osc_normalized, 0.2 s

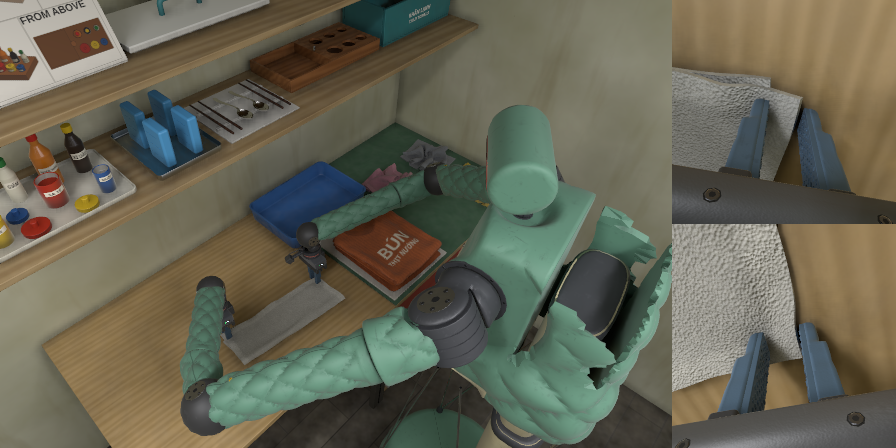R 679 -65 16, -12 3 -99, 96 -25 -12, 24. L 771 297 16, -12 2 -99, 96 -25 -13, 24. Base. Camera -68 810 1440, 42 -57 -71, -80 -60 0

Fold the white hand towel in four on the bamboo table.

[-0.015, 0.006, 0.001, 0.005, 0.007, 0.000, 0.68, -0.015, 0.000, 0.007, -0.001, 0.005, 0.000, 0.68, 0.000, 0.000, 0.000]
